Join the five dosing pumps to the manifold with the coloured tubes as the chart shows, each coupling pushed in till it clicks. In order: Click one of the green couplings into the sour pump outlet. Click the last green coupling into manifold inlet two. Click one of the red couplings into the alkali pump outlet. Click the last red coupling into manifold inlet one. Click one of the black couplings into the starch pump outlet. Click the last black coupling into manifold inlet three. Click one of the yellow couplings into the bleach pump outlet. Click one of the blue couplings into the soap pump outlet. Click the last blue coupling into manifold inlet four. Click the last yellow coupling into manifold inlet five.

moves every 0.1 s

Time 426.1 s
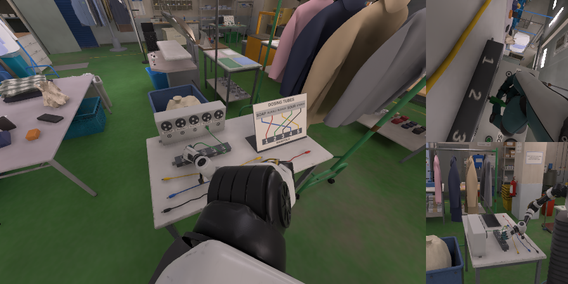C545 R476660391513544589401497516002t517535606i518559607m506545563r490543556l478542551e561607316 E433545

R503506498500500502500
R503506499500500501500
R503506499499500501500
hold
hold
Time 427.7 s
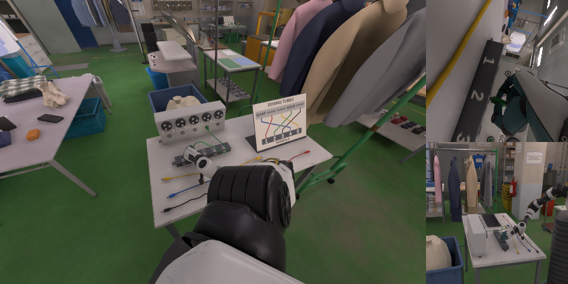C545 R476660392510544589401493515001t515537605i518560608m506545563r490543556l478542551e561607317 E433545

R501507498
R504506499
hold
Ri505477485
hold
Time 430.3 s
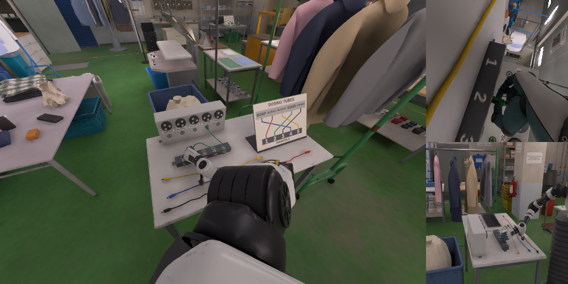C545 R476662391511545589401494515001t515537605i518561609m506545563r490543556l478542551e561608315 E433545

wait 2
Rt502511494i502487493
Rt499500500i500499500
Rt500498500i500502500
Rt500495501i500504500
Rt500491500i499507499m500499503r500499502l500499501
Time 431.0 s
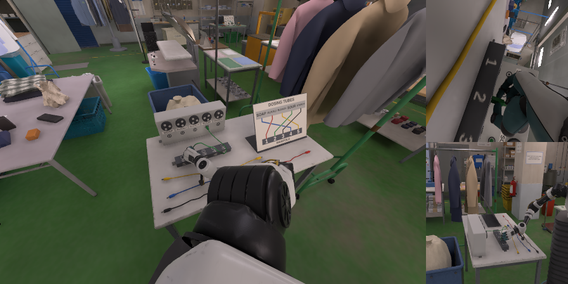C545 R476661391511545589401494515004t515535605i518563609m506545563r490543556l478542551e561608315 E433545

R500498500t501490501i499507499m500499506r500498506l501497503
Rt501494500i499504499r500499504l500499504
Rt501498501i500500499m500500506r500497504l500499503
Ri500499500m500500505r500499505l500501504
Rt501500500i500499500m500499505l501499504
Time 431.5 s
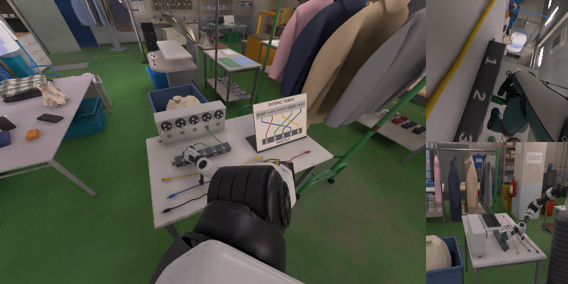C545 R477661391511545589401494515015t516526606i517568607m506544571r490539562l478540556e561607316 E433545

Rr500501503l501499504
Rr500500502
R498497496r500500501
R498494492
R498486485
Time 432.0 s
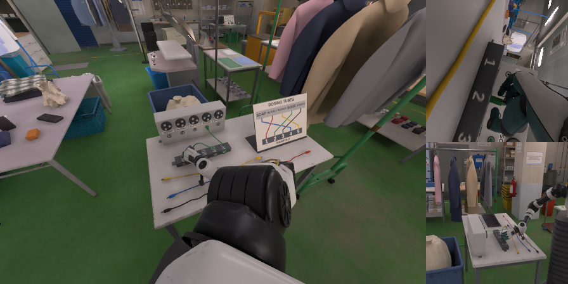C545 R476660389511545589401494515014t517526606i517568608m506543574r490540566l479539559e562607315 E433545

R497476479
R496468476
R496463475
R496470480
R497485490
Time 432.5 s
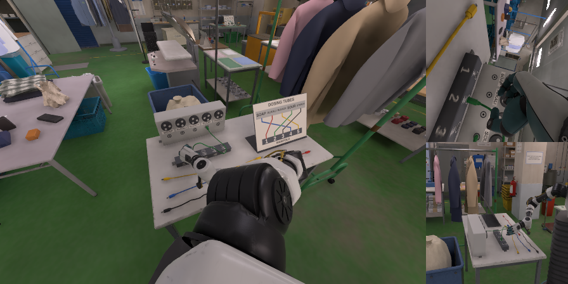C545 R475645378510545589401494515014t517526606i517568608m506543574r490540566l479539559e567598320 E433545

hold
hold
R499499499
hold
R496494498501501501500
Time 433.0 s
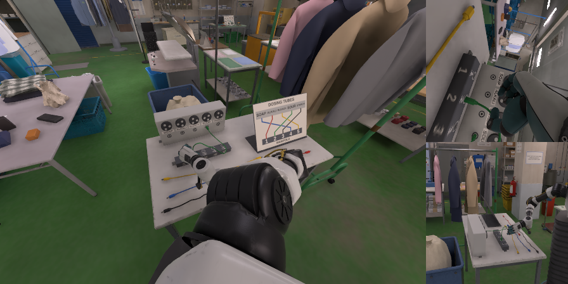C545 R475645377511545589401494515014t517526606i517568608m506543574r490540566l479539559e568597320 E433545

R492486497503501502500
R488476494505500504500
R483467490506500506500
R480462488506500508500
R479460486506499510500
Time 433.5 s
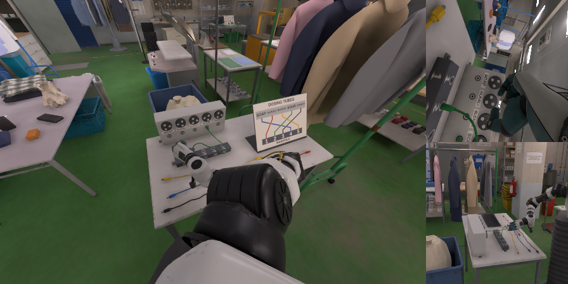C545 R469631374508538592402484515014t517526606i517568608m506543574r490540566l479539559e566600319 E433545

R480464485504498510500
R482470486503498509500
R486477489502498508500
R488481491501498507500
R491487494501499504500
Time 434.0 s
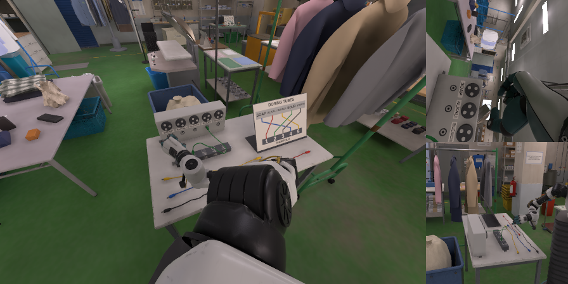C545 R461617368499534594406468511014t517526606i517568608m506543574r490540566l479539559e563605317 E433545

R495494496
hold
hold
hold
B499499500
B497495501
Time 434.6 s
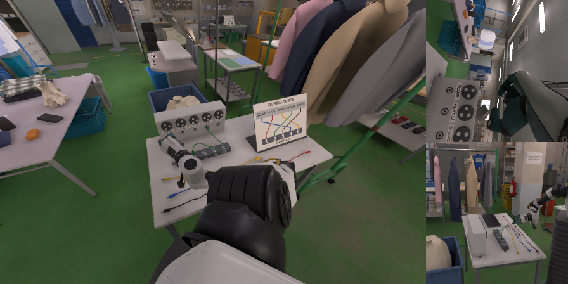C545 R460615368498533594406466510014t517526606i517568608m506543574r490540566l479539559e562607316 E433545

B493490503
B489486504
R501499501500500501500 B486481505
R501498499 B483477506
B480474507
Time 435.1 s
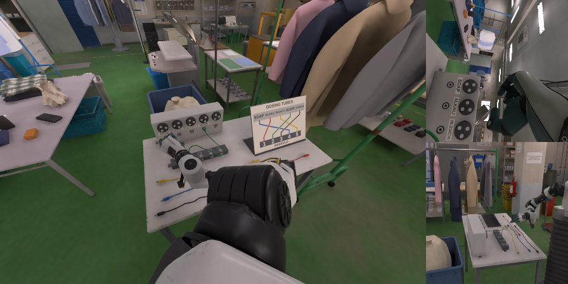C545 R460616368498534594407466510014t517526606i517568608m506543574r490540566l479539559e563606317 E433545

B478471507
B477468508
B476467508
B475467508
B476468509
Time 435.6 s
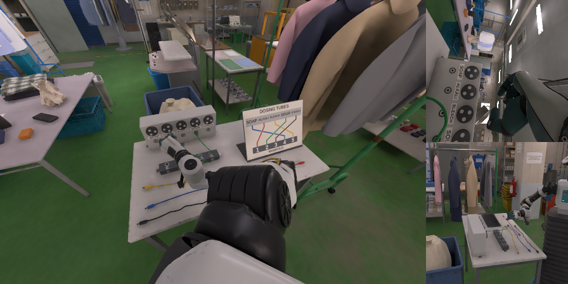C545 R460615368498534594407466510014t517526606i517568608m506543574r490540566l479539559e562606316 E433545

B477469509
B478471508
B480473506
B482476506
B485480505
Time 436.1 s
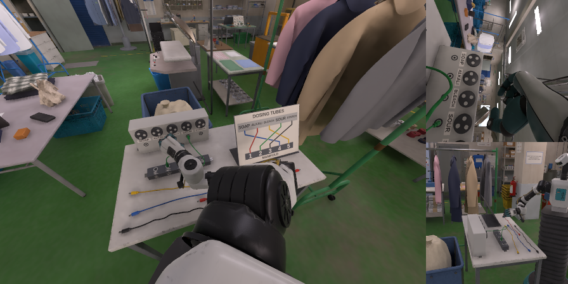C545 R459615367498533594407466510014t517526606i517568608m506543574r490540566l479539559e562607315 E433545

B489485504
B493490503
B496495501
hold
hold
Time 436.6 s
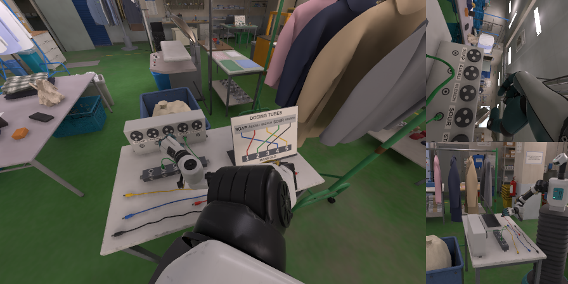C545 R459615367498533594407466510014t517526606i517568608m506543574r490540566l479539559e561607315 E433545

hold
hold
hold
hold
hold
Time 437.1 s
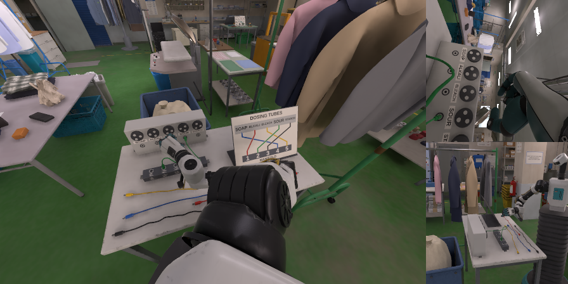C545 R460615368498533594407466510014t517526606i517568608m506543574r490540566l479539559e562606316 E433545

hold
R503504491494501505500
R508510483487503510500
R511514478483504514500
R512516476481505515500
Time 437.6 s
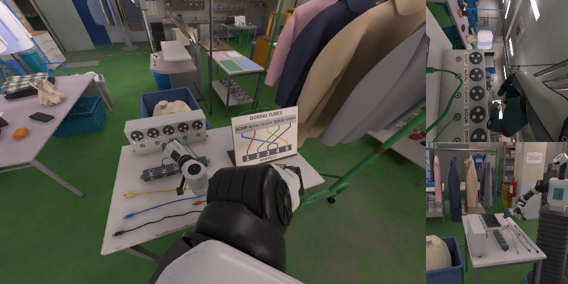C545 R464621360495550586414454521014t517526606i517568608m506543574r490540566l479539559e565607311 E433545

R513517475480505515500
R513518476479506515500
R512519477479506514500
R512520478479506513500
R512521478479507512500
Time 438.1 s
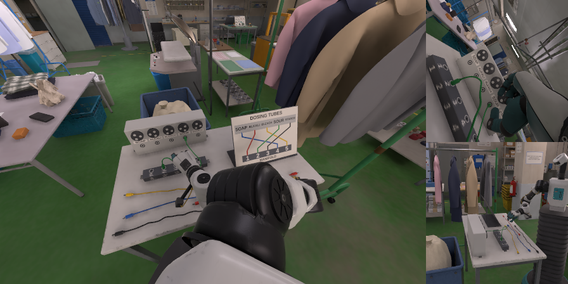C545 R471632348486576563431447549014t517526606i517568608m506543574r490540566l479539559e573608298 E433545

R512522479478507512500
R512522480478508511500
R511522481478508510500
R511523480478508510500
R511524480477508509500
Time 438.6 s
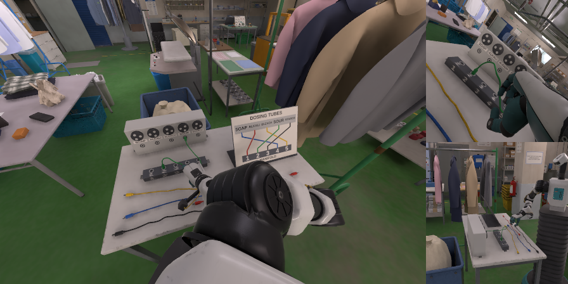C545 R477646336475592531451460577014t517526606i517568608m506543574r490540566l479539559e579605288 E433545

R511524480477509509500
R511523479477509508500
R512523477477509507500
R512524476477508507500
R512524477479507507500
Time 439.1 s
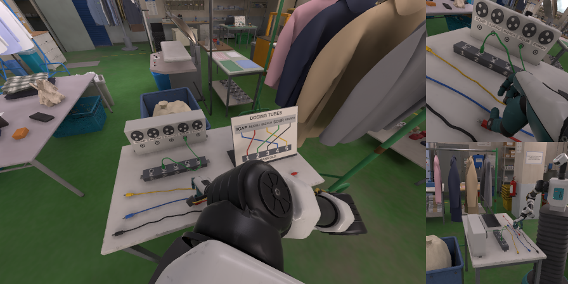C545 R484659323463593497468491594014t517526606i517568608m506543574r490540566l479539559e584599282 E433545

R510522480482506505500
R506520487489504503500
R502518494
R499511498
hold
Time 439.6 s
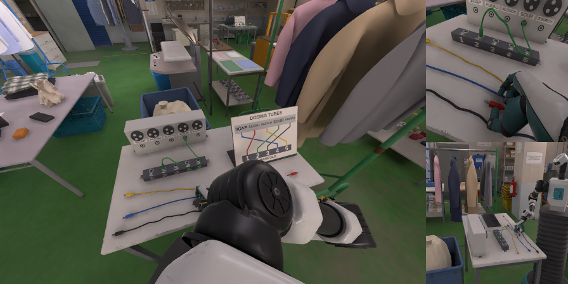C545 R486668319459590486473502596014t517526606i517568608m506543574r490540566l479539559e584600276 E433545

R498499499
hold
hold
R499502500500499498500
R499507501500499497500
R499511501
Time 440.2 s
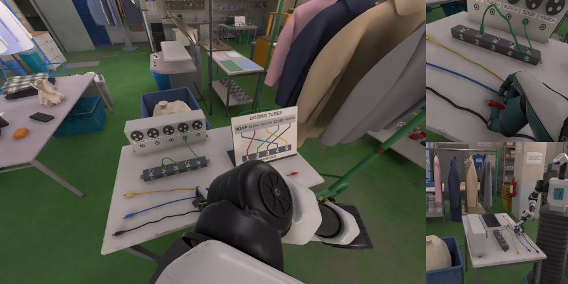C545 R486670319461591486472503596014t517526606i517568608m506543574r490540566l479539559e583601275 E433545

R499514500
R498511500
R498508499
R499504499500500499500
hold
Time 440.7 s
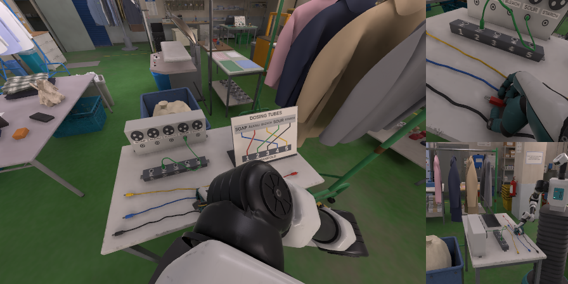C545 R486674319461591486472503596014t517526606i517568607m506543574r490540566l479539559e581604273 E433545

Ri500499501
hold
Rt500505501i500496501
hold
Rt500504500i500498500
Ri500501500
Rt500502499
Rt500502500
Rt500500499i500498500
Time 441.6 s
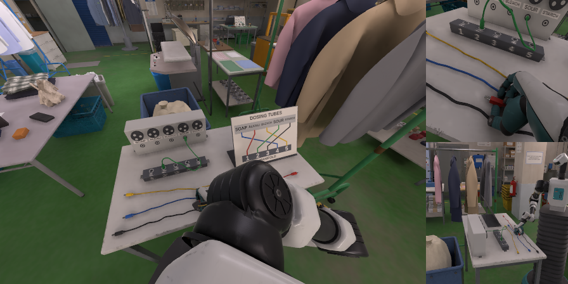C545 R486674319462591486472503596009t518531606i518567607m506543574r490540566l479539559e581604273 E433545

Rt500507496i501490497m500500498r500500498l500501498
Rt500503500i500496501m500501500r500500501l500501500
Ri500497501m500500501r500500501l500500501
Rt500500501i500499501m500500501r500500501l500500501
Rt500500499i500498500m500500499r500500498l500500499
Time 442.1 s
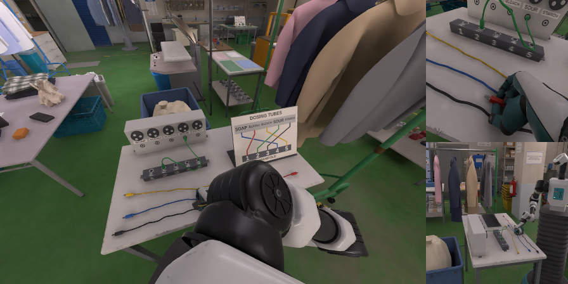C545 R486674319462591486472503596003t518534606i518562606m507543574r490540566l478539560e581604273 E433545

Rt500501499i500497500m500500498
R499497499m500500497r500501498l501500498
R499492499t500502500r500501498
R499486499i500497499
R499480499t500503499i501496499
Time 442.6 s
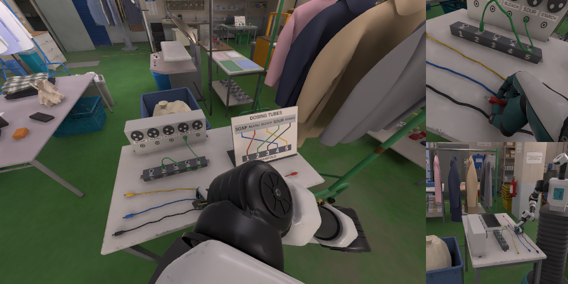C545 R486671319462591486472503596002t518534606i518560607m507543571r490541563l479539557e583602274 E433545

R499474499t500504498m500500499l500500499
R498473499t500505498i501495498m500500498r500500498l500501498
R498482499t500506498m500500497r500500497
Rt500506497i501494497l500501498
Rt500507497i501493497m500501498r500501498l500500498
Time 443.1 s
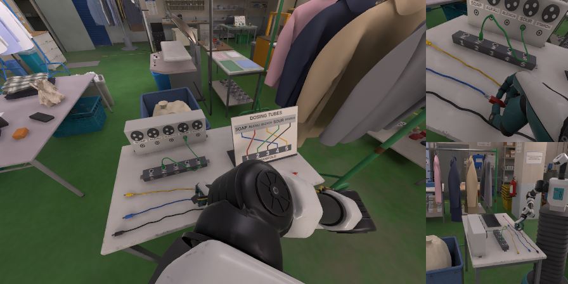C545 R487662319462591486472503596002t518535606i518560607m507543568r490541560l479541555e586596282 E433545

R498499499t500508496i501492496m500501498r500501498l500500498
Rt501508496m500501498
R497499501t501509495i502491495m500500498r499501498l500501498
R490502510
R482504520500501501500t501510495i502490495m500500498r500501498
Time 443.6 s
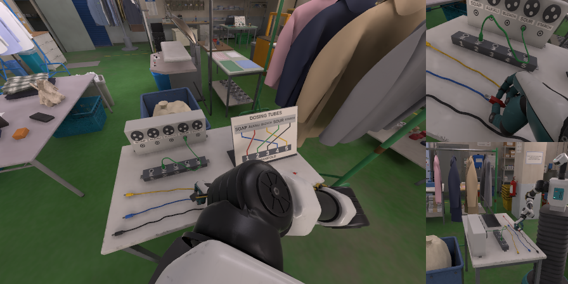C545 R484663322462591486472503596002t518535606i519560608m507544565r490542558l478541552e585596285 E433545

R478505525
R478505525500501501500
R478505524500501502500t501512494i502489494m500501499l500500499
R478504524501502502500t501510495i502490494
R478504524r499500499
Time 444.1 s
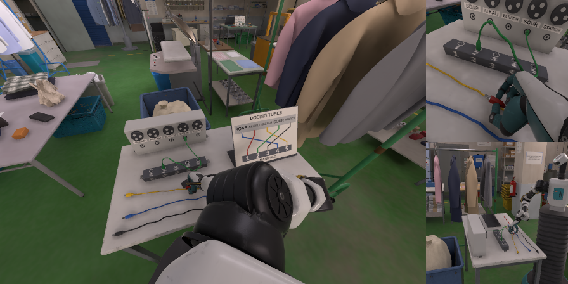C545 R473666336458590487475502597002t518535606i518559608m507545563r490543557l478541551e577604297 E433545

R479505524500501501500
R479505525500501501500
R480506524500502501500t501511494
R487511514t501512494i502489494
R494515504t501511494
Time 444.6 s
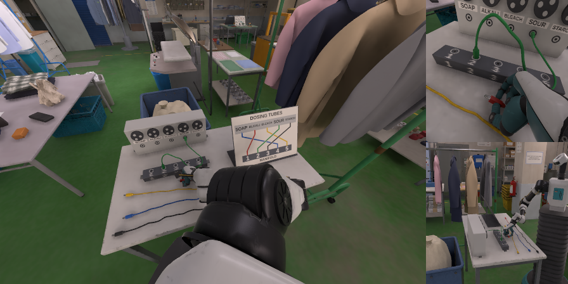C545 R465671346457589487477503597002t518535606i519560608m507545563r489543556l478541551e567612301 E433545

R499513499
R500509499
R499504499
Rt501513493i502487493
R500503500t501516491i502485492
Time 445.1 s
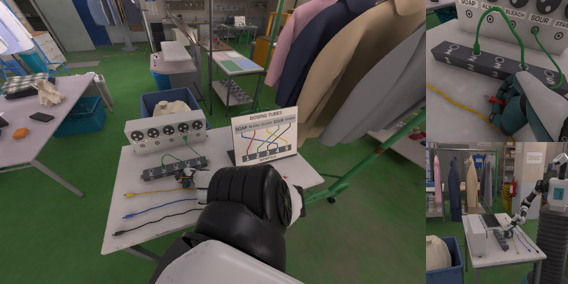C545 R465673347456589488476502597002t518535606i519559607m507545563r489543556l478541551e564615298 E433545

Rt502518489i503484490
R498499500500500500500t502520488i503482489
R498498500
hold
R499500499
R499499499
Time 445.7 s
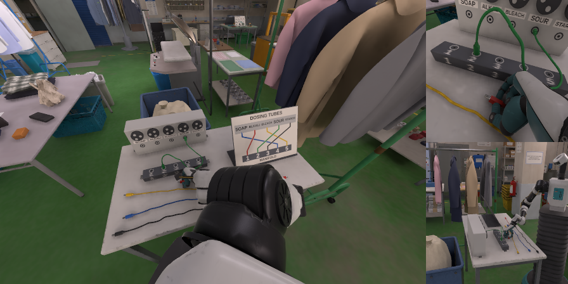C545 R465673347456589488476502597002t518535606i518559607m507545563r489543556l478541551e565615298 E433545

hold
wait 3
Rt502517490i504484491m500499501r500500501l500500501
Rt500507496i501493496m500499505r500499504
Rt500496499i500503499m500498508r501498508l501498505
Rt499492501i499507500m499501507r500499505l501498507
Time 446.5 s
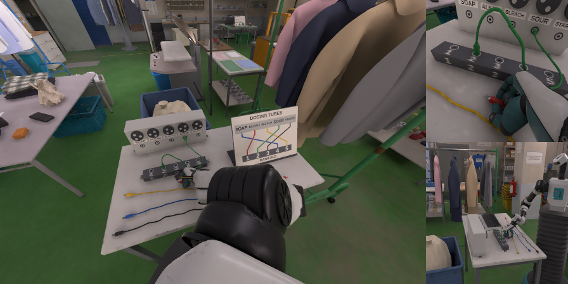C545 R465673346456589488476502597002t518535606i518560607m507544568r490541560l478541553e565615298 E433545

Rt499491502i499508501
Rt499495501i499505501m500500502r500500502l501500504
Ri500501500m500500502
Rt500501499i500499500r500500502
R499501500m500500501r500500502
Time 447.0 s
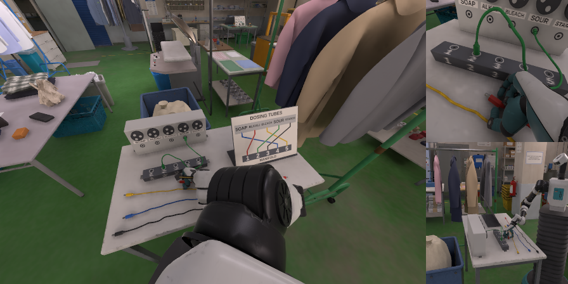C545 R465673346456589488476502597013t517527607i517567608m506545573r490541565l479539559e565615298 E433545

R501504500m500499501
R501504499r500499501
hold
R500502499
hold
Rt499501500i500499500
Rt499505500i500495500
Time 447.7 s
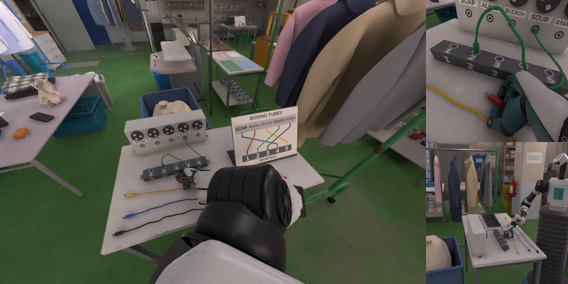C545 R465674347456589488476502597011t518528606i517566608m506544574r490540566l479539560e565615298 E433545

hold
Ri501495500
Ri501495500
hold
Rt500499499i500499500
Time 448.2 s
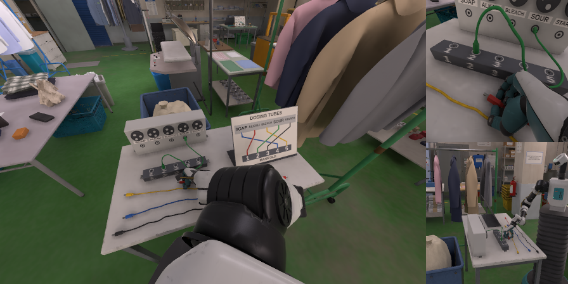C545 R465674347456589488476502597006t518531607i519560608m506543574r490540566l479539560e565615298 E433545

Rt500510495i501491495m500500499r500500498l500500499
Rt501519490i503483490m500500497r500500497l500500497
Rt502524487i504480487r500500497
Ri504481487m500500497r500500497l501500497
R500499500i504480487m500500497r500500497
